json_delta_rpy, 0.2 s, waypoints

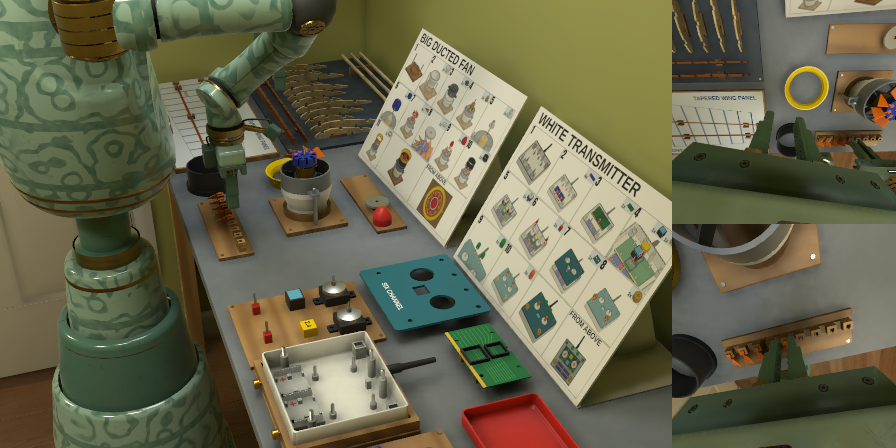R 237 -65 60, -1 -1 -100, -3 -100 1, 10. L 392 151 195, 0 -1 -100, -24 -97 1, 28. Base. Camera 1 -1579 859, 24 84 -49, 95 -29 -3

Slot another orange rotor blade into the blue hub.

{"right": {"position": {"x": -4.0, "y": -0.6, "z": -6.3}, "rotation": {"roll": -0.1, "pitch": -0.1, "yaw": 1.3}}, "left": {"position": {"x": 0.1, "y": -0.3, "z": 0.0}}}
